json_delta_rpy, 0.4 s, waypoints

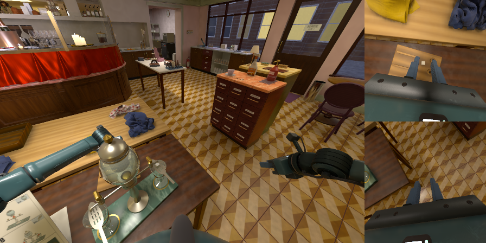R 430 -348 998, 57 15 -81, 26 -97 0, 26. L 580 366 917, 47 23 -85, 45 -89 0, 30. Base. Head 0 36. Camera 117 0 1440, 81 0 -59, 0 -100 0

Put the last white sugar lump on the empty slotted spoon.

{"left": {"position": {"x": -7.2, "y": -11.2, "z": -90.4}, "rotation": {"roll": -0.3, "pitch": 0.2, "yaw": 4.4}}}
